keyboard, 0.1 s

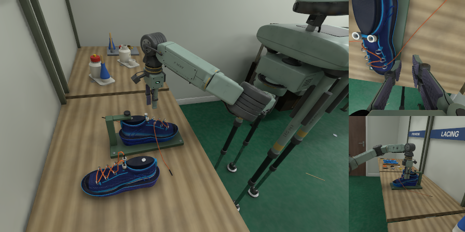R -51 429 598, 0 100 0, -48 0 88, 24. Base. Camera 577, 6 64 77, 100 -10 0

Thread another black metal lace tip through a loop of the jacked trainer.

> a14 f12 w10 e5
